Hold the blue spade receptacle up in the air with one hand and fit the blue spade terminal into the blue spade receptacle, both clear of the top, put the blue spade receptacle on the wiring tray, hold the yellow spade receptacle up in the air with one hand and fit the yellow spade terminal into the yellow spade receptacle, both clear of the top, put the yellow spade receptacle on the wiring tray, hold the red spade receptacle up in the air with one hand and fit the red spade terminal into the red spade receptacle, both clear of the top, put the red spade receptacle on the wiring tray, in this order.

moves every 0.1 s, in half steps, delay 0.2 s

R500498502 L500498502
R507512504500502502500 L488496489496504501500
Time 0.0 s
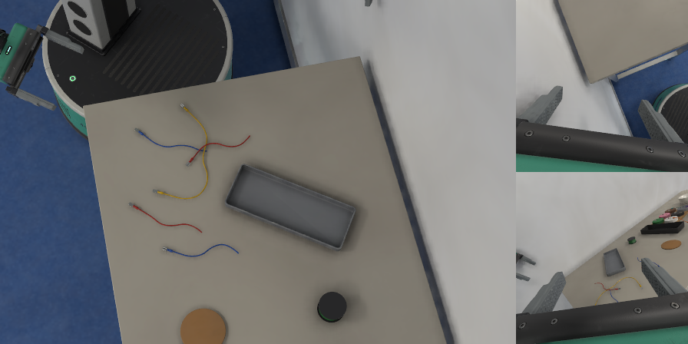C568 R425860440592507461461523411110e363871552 L557882500511590458409526532110e522877599

R520532504501502506500 L470490467489508502500
R536558503503506517500 L454486448474518505500
R549580502504510529500 L444482435460530506500
R542566503503508527500 L455484450462526505500e498506520
R520530504501504515500 L478490477479514504500e546488536
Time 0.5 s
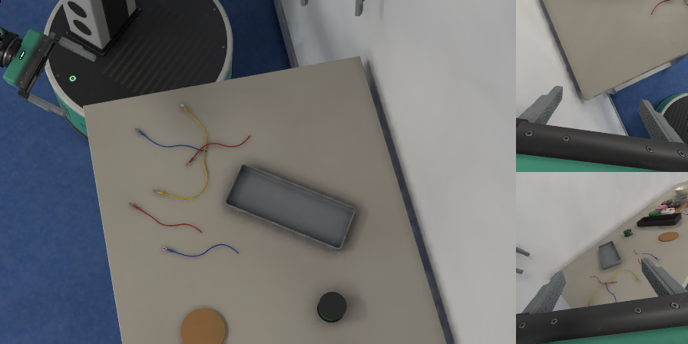C568 R432872440589519458454519413110e366872554 L549880490502582443412529539110e517878597

Le575474542
L501496504e582466539
Le581460535
Le577452532
Le576448528
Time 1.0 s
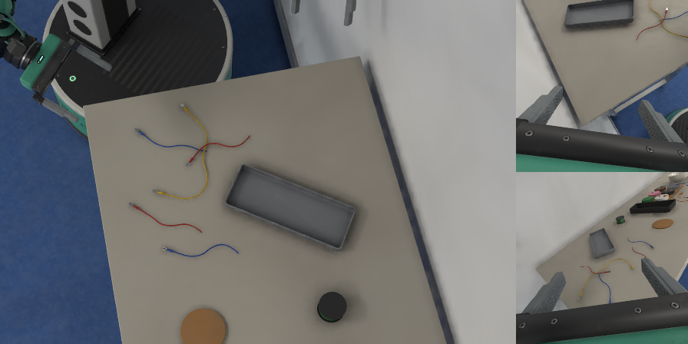C568 R435876440586524456452517414110e366872554 L546879487497577436414531541110e534872606

R502496502500500500460 L500498502500500502460
R504498503500500500460 L498502502500500502460
R499498504500500500460 L498500502500500500460
R497498504500500500460 L498498502500500500460
R498498502500500500472 L498496502500500500460
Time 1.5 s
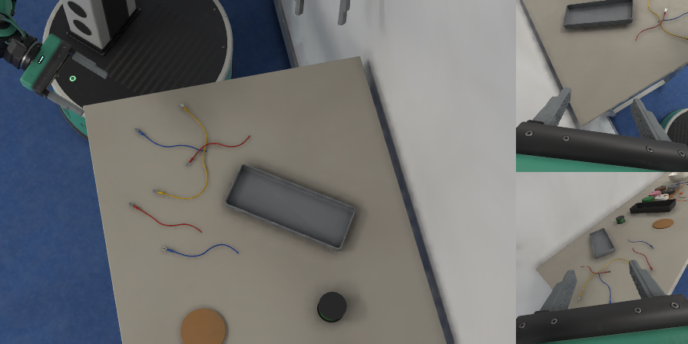C568 R435876440586524456452517414060e366872554 L546879487496577436414530541069e535871607

L500498502500500500478
R500500502 L498498502
R511520504501502506500 L483504484
R526548503501504515500 L463512460
R538580502503508527500 L442520433e471502443
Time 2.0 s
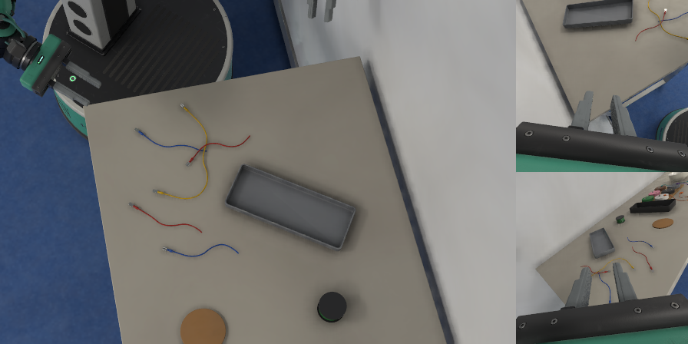C568 R436877440586526456451516414032e366872554 L544879485496577436414530541026e534871605

R549604502506510538500e549524502 L426526413e462500427
R548612504508510542500e567530503 L421526406e455498419
R544610503508510542500 L421526408e451494421
R528594504505506527500e549518500 L434522423e456492434
R513570505502502513500e496502491 L449516442e465492450
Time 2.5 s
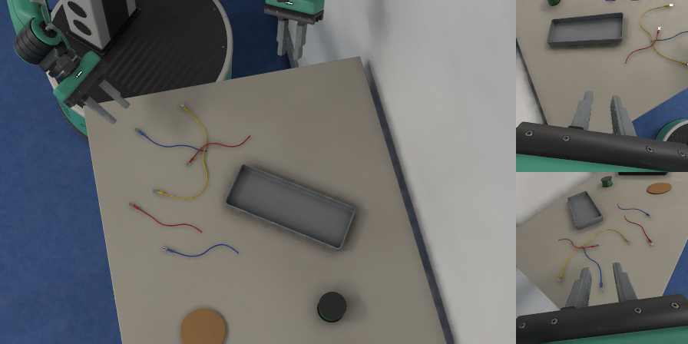C568 R449906440567555451440501420032e380878555 L524887460496577436414530542026e524871586

R501540504e472496486 L470508469e481496472
Re485498493 L486500491
hold
hold
R500498502
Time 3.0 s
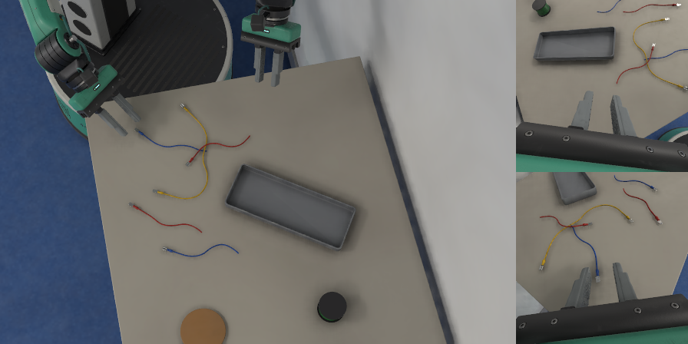C568 R449914440566557451440500420032e379879553 L519889454496577436414530541026e519870579

hold
hold
R497496504 L497496504
R497496504
hold
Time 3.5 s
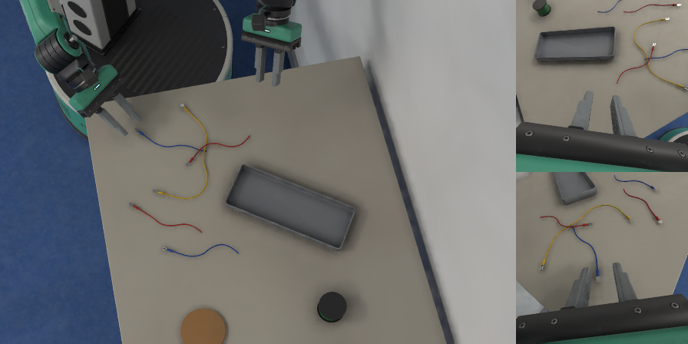C568 R449914440566557451440500420032e378879553 L519889454496577436414530541026e519870579

L499498504
hold
R503504505500502500482
R511516508
R516524511500500500500
R513526509
R505522505
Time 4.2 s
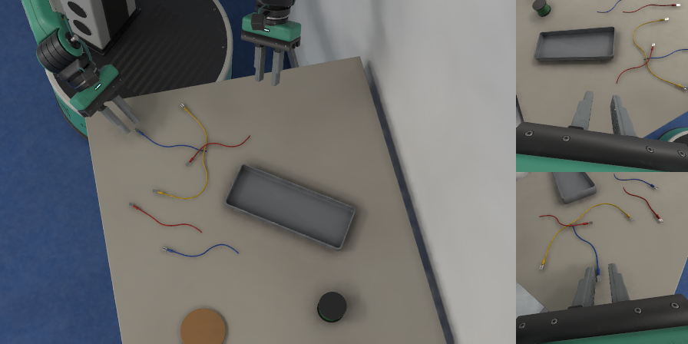C568 R451916441565557450439500420014e380879554 L519889455496577436414530541026e519870579

hold
hold
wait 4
R501498504
hold
hold
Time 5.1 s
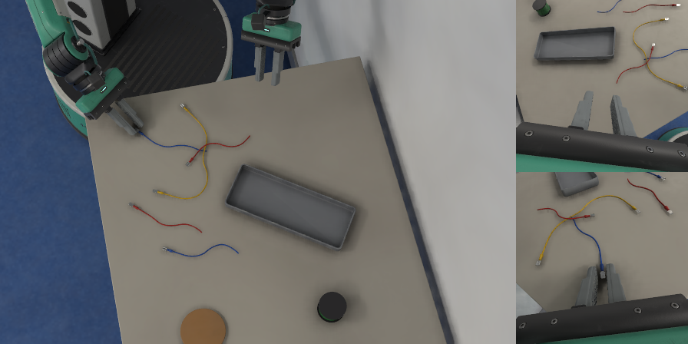C568 R452920442565557450440500420014e381879554 L519889455496577436414530541026e519870579

hold
R500498502500500500486 L482522468482506496500
L463542431465514493500
L452532417453518492500e468508487
R500494502 L448504416445522491500e483498484
R500472502503500496500 L445478428439524489500e501490484
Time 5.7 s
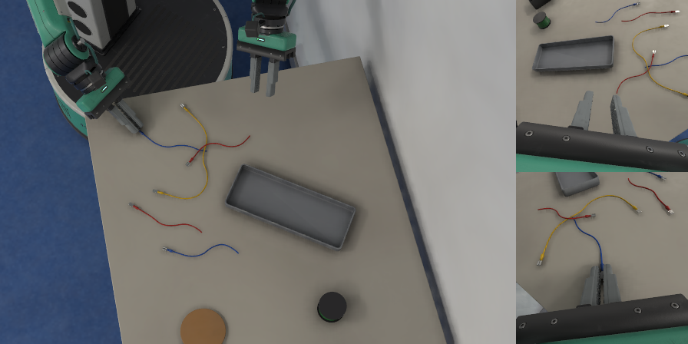C568 R452920442565557451440500420005e381879554 L513895443493562422419542541026e514871577

R502448500505500495500 L445458440437524491500e531474480
R504442499512502490500 L455452462446520493500e559458480
R507450497519502486500 L467456481458514494500e583436474
R507456493522502482500 L471460490467512493500e598404461
R507460493522502482500 L479464494469510494500e584394450
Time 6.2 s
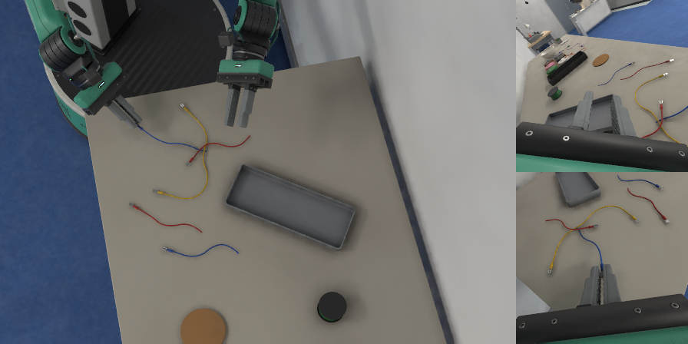C568 R453910441569557455439511422005e381880552 L500886428479520404430565529026e523863572

R512450490531504480500 L476456499462514494500e553410452
R520432484544506474500 L460436508453520492500e523438460
R528420475555504472500 L453428519449522491500e504462470
R533416470561504474500 L460432524453520492500
R538414465563504480500 L471452523466514495500
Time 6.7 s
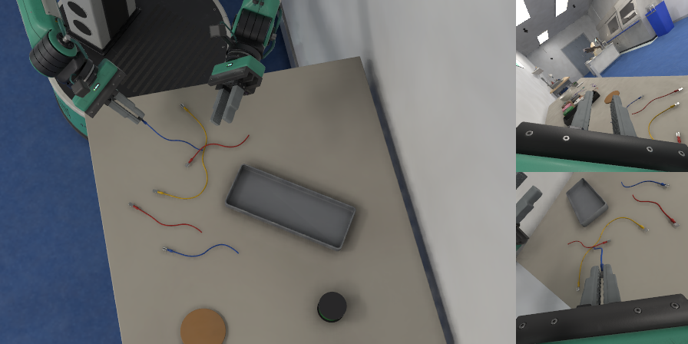C568 R456897438578555469441544432005e383885538 L493875428468490406437576514026e535845562

R542414464564504487500 L485476513484506497500
R546412463564506495500
R551412461565508501500
R557416469560508508500e565486364
R568426479551510510500e550476377
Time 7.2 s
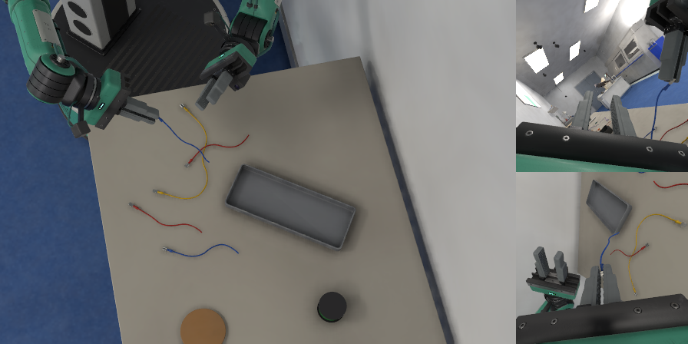C568 R469873427583555500446581478005e393887502 L488867431460474412440580503026e535844561

R568452498535508509500e522476413
R552486517515504505500 L499496504
R530504524
R513502517
R503500507500500500500
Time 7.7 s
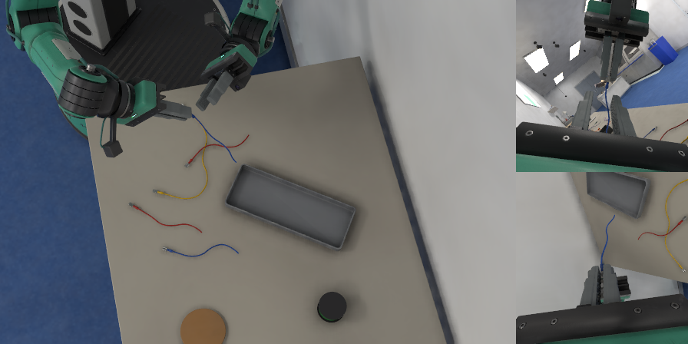C568 R483863425579560511440580503005e400884485 L489867431460474412440580503026e535844561

hold
hold
hold
R499496504
L501496504
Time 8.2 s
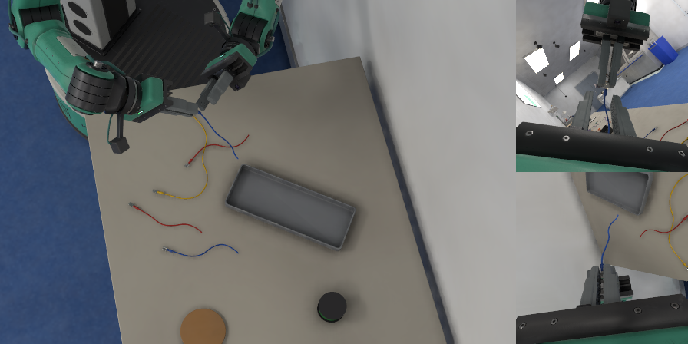C568 R484864426579560511440580503005e401884485 L488867431460474412440580503026e535844561

hold
L499496504
hold
hold
hold
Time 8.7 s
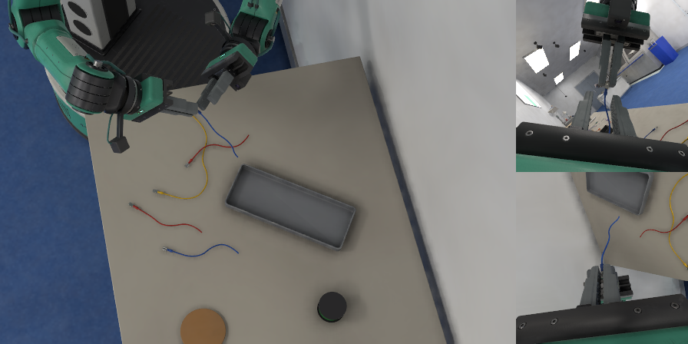C568 R484864426579560511440580503005e401884485 L489867431460474412440580503026e535843561

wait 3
L498498502500500500489
L492500490500502502500
L486500479501504504500
L483496474
L486492479502502502500
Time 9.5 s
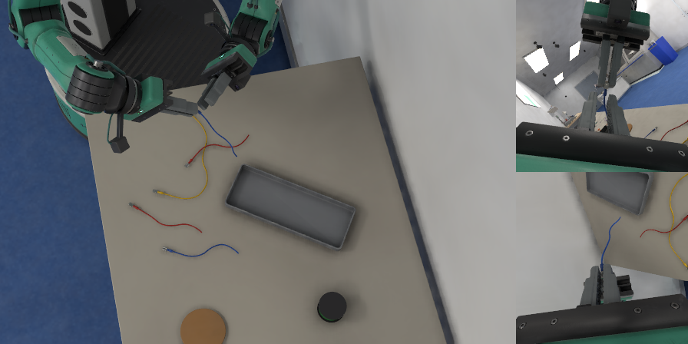C568 R484864427579560511440580503005e401884485 L487867428459473413439579505015e532843558

L492494490
hold
hold
hold
L499498504
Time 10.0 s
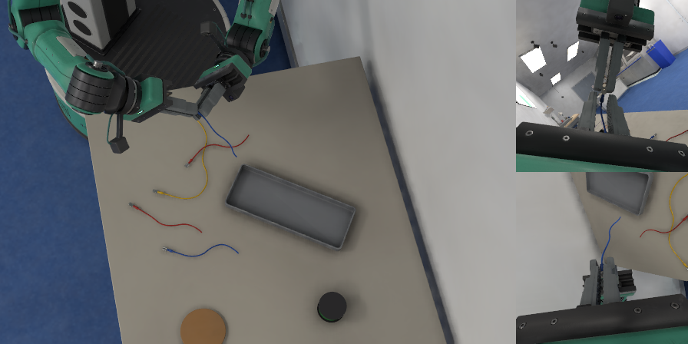C568 R484864427579560511440580503005e401884485 L486867425459474413438578506015e529842555

L499498504500500500485
hold
hold
hold
hold
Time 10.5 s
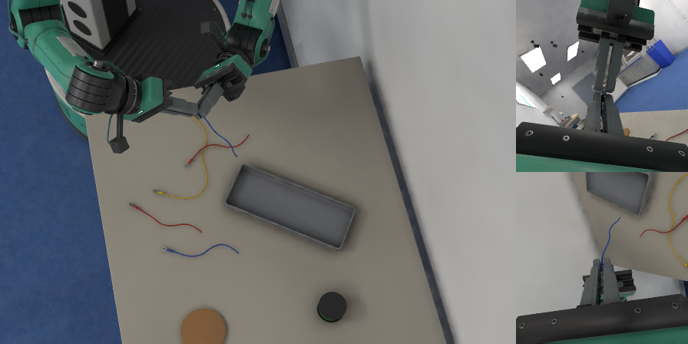C568 R484864427579560511440580503005e401884485 L486867425459474413438578506004e529842555

hold
R500498502500500500513
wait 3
R497496504
R482490496
R462480486500502500514
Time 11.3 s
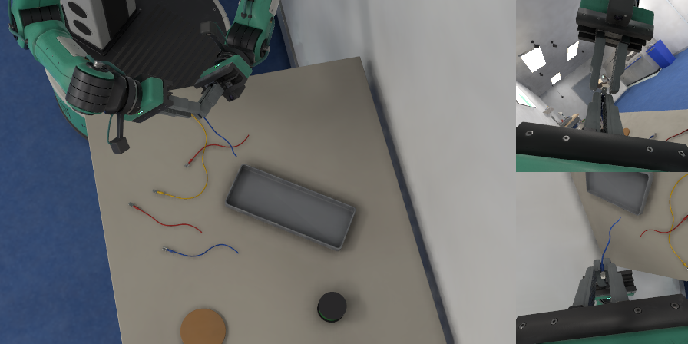C568 R484864426579560512440580503018e401884485 L486867425459474413438578506004e529842555

R454492464513512509500e459476461
R461516443526524522500e457466442
R471532435535534530500e470464437
R482536439538540534500e474462436
R489538445536542534500e490466441
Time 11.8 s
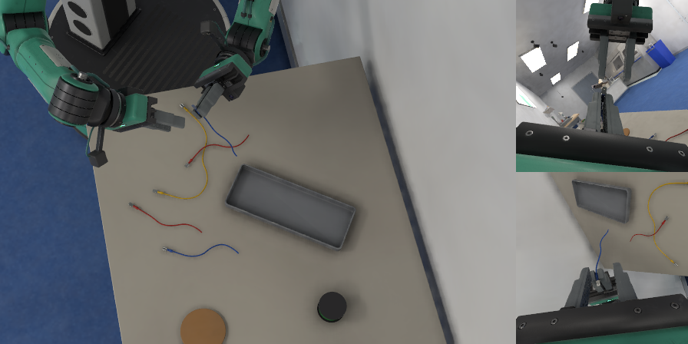C568 R474867413571570510431566531032e392878475 L485867425459474413438578506004e529842555

R492538447534546534500e501468447
R494540450532548533500e497464446
R492540447528550534500e505464448
R494542448524550532500e525476458
R496542448522552531500e532478462
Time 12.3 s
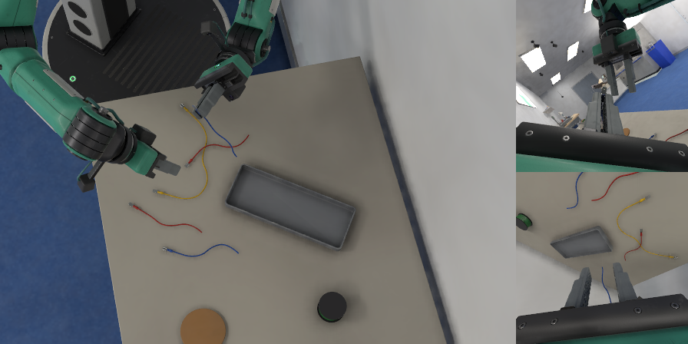C568 R472877400552585507437532571032e390869461 L486867425459474413438578506004e529842555

R498544451520554533500e521468455
R496544452518556532500e525470458
R495548454514556531500e534476466
R497548456512556529500e534472466
R496550458508558528500e534472466
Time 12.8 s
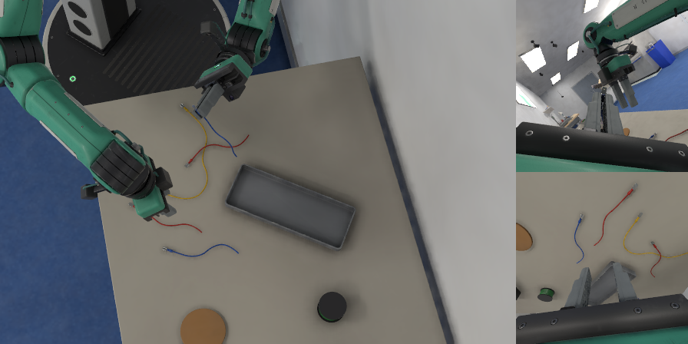C568 R472890385527596504476503597032e398863451 L486867425459474413438578506004e529842555

R496554460504560529500e537472467
R497562465500554529500e547482479
R498570469499548524500
R500570482499532516500
R499560494499514506500
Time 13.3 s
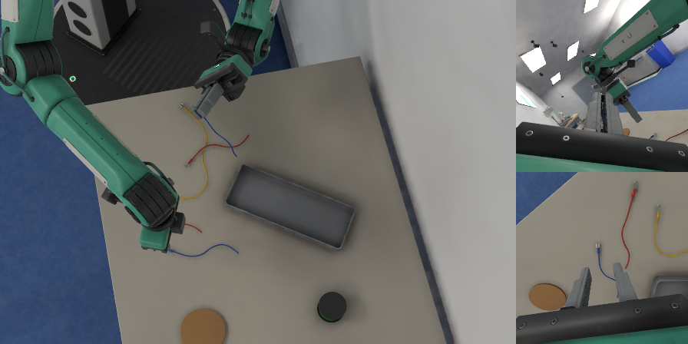C568 R471907374503600500526499596032e408857445 L486867425459474413438578506004e529841555

R500538502
R499514504
hold
hold
hold
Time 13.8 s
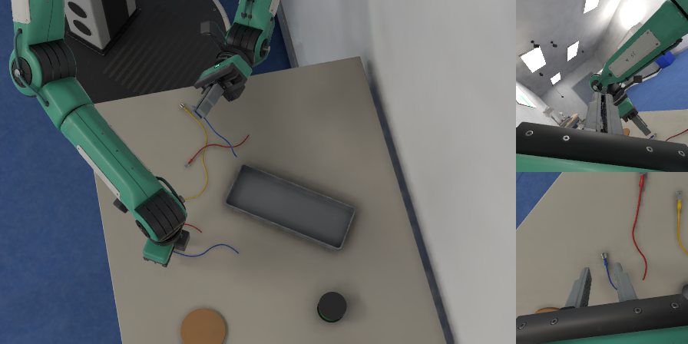C568 R471916373500600500532500595032e412858446 L486867425459474413438578506004e529842555

hold
hold
R503512507500498500482
R506526511500496500500
R506530509500496502500
R503524507500496502500
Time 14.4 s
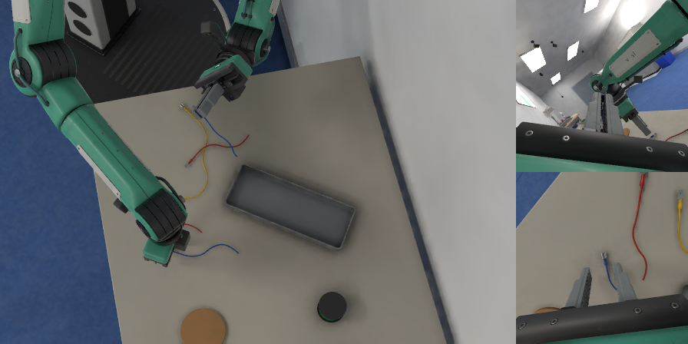C568 R471918373501600500531500595014e412859446 L486867425459474413438578506004e529842555

R501514504
hold
hold
R499498504500500500486
hold
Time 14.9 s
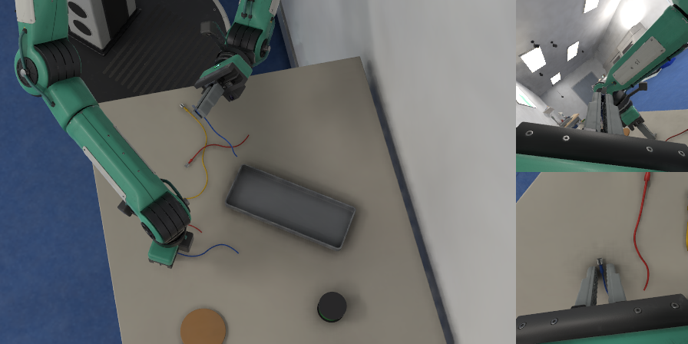C568 R472923374500600500529500596014e414859447 L486867425459474413438578506004e529842555

hold
hold
R499482504500498498500
R499452506503494496500
R497424514506482489500
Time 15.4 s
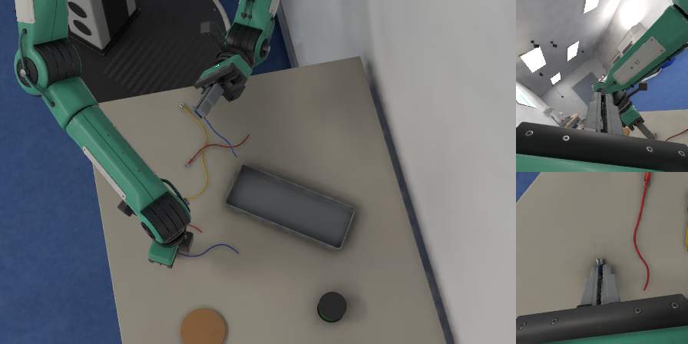C568 R472922374500600500529500596005e413859447 L486867425459474413438578506004e529842555

R497416526515462479500e469490490
R495418536518446471500e467490491
R496424540517442467500e469490494
R495430544516440462500
R497436546514440462500
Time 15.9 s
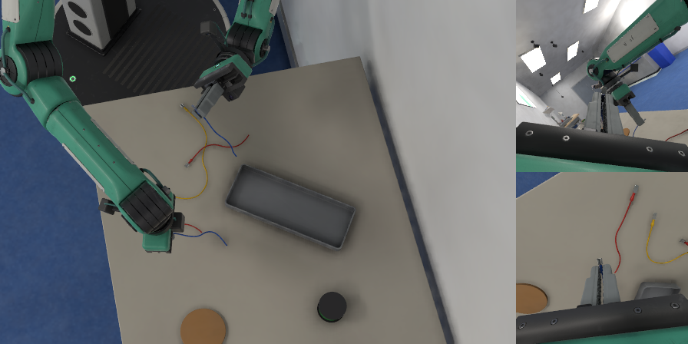C568 R471902381517598515492487599005e403857445 L486867425459474413438578506004e529842555

R496436548512442460500e460478488
R496438550510444459500e449466481
R494440550509444457500e449462481
R493442552507446455500e458468487
R495442552506446450500e463472490
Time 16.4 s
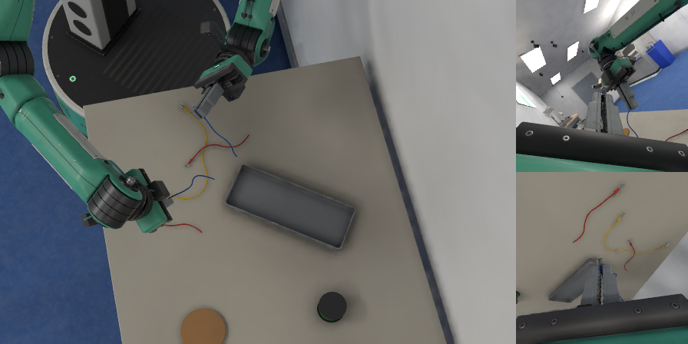C568 R470887393536585539439490578005e391851442 L486867425459474413438578506004e529842555

R497444553504448450500e467472491
R497444555502450449500e471476494
R495444554503452447500e476480495
R497446556503454445500e480482496
R499448557503456444500e486488497
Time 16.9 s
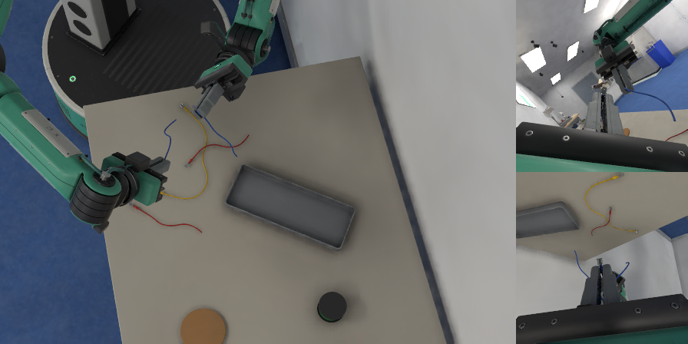C568 R469871408546562564412527538005e380844441 L486867425459474413438578506004e529842555

R500452557504458442500e492492498
R504454560504460442500e496496499
R509456565503464444500e501506504
R515464575505470446500e509528514
R522478574504478460500e516540522
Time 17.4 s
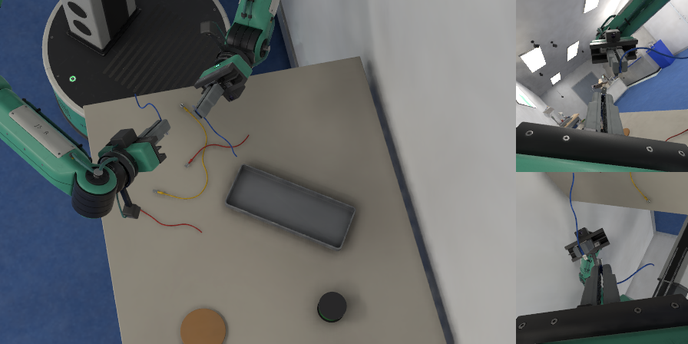C568 R470860422546537581426566511005e377842441 L486867425459474413438578506004e529842555

R528496563502490480500
R524506540501498494500
R512504519
R503500507500500500500
hold
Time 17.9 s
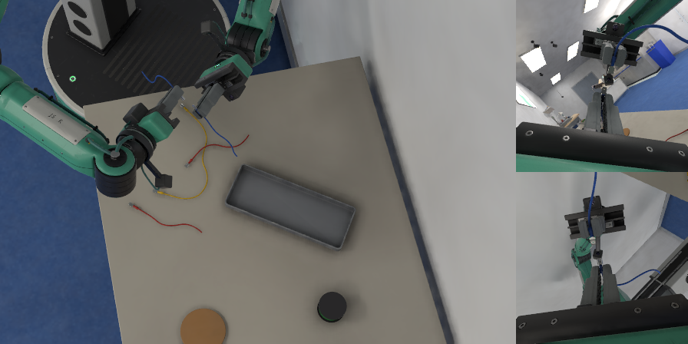C568 R476859435543526586439579507005e379849445 L486867425459474413438578506004e529842555

hold
hold
hold
L492496509500504498500
L485492513501506496500
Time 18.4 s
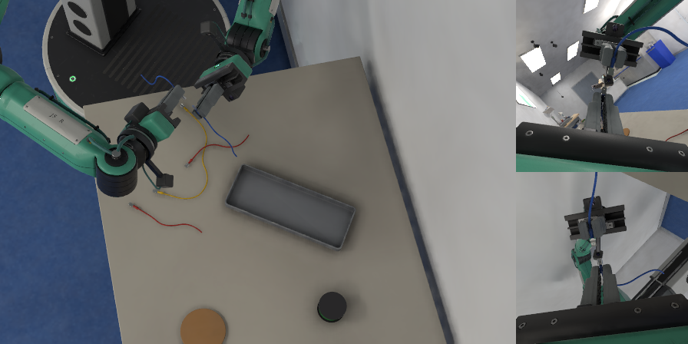C568 R476859435543527586439579506005e379849445 L486867425459474413438578506004e529842555

L485490513501508496500
L489490512500506498500
L492492509500504498500
hold
hold
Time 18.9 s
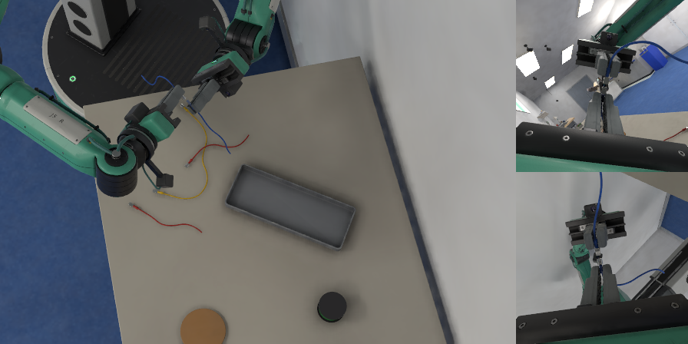C568 R476859435543527586439579506005e379849445 L483865427454476415440580510004e532839556

hold
L499496504
L497494504
L495492505
L494492507
L492492509
L490490510
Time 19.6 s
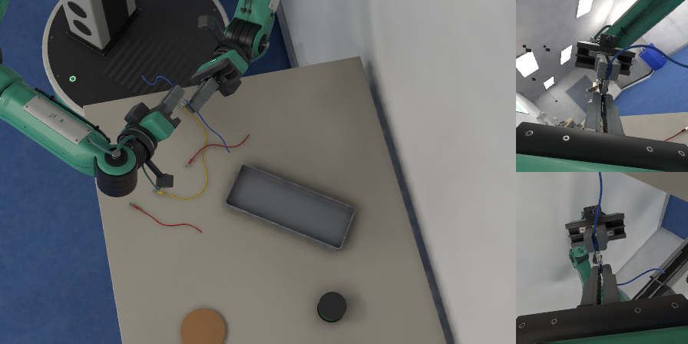C568 R476859435543526586439579506005e379849445 L482865427454476415441580510004e532839556

hold
hold
hold
L488490510
L483486513
L481484514
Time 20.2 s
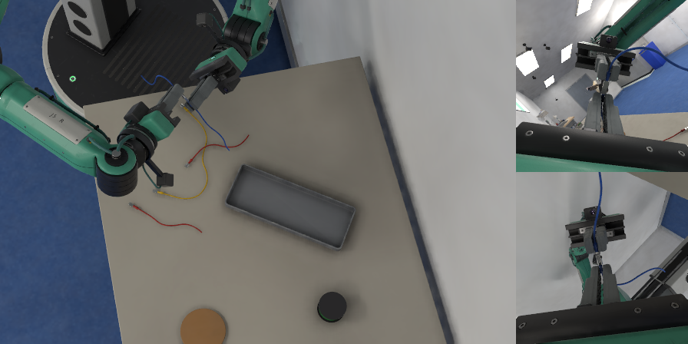C568 R476859435543526587439579506005e379849445 L482864428454477414440580510004e533840557

L480482516
L476482516
L474480515
L472478515
L472476517
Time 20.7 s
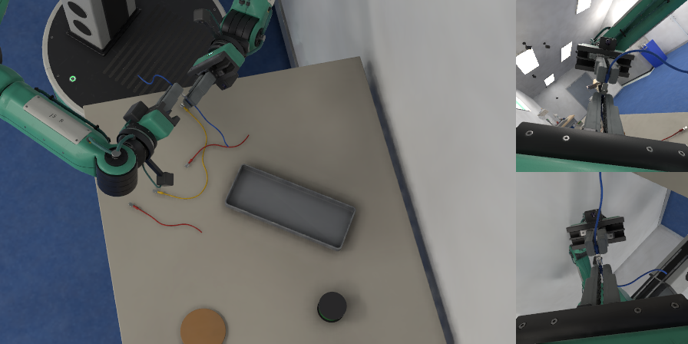C568 R475858435542525587439579506005e379849445 L481864430455478413441580510004e535841559

L472476515
hold
hold
L483488505
L490492500
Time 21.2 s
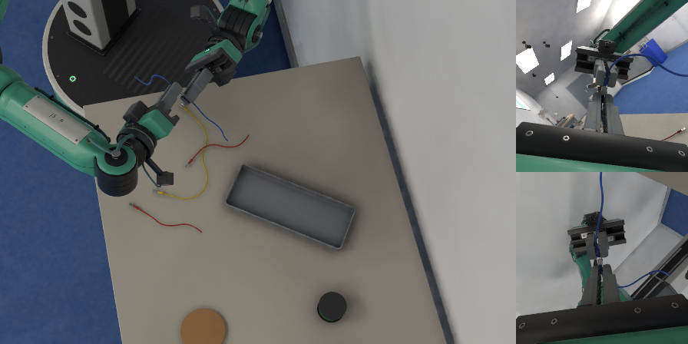C568 R475858436541525588439579506005e379849445 L480863430456478413441580510004e535842560

L495496497
L499498496
L501500494
L503502495
L503502496
